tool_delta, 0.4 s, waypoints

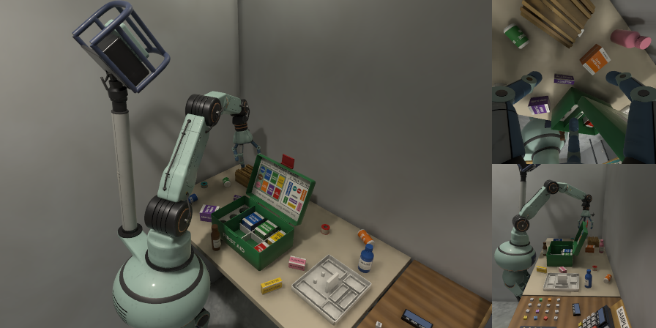R -10 763 1308, 13 97 -21, 72 -23 -66, 108, tips 0 -62 147, 54 31 147, -54 31 146. Base. Camera 962, -1 51 86, 100 1 0

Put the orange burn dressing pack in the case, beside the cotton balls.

R556550554486492438501t500500500i500500500m500500500
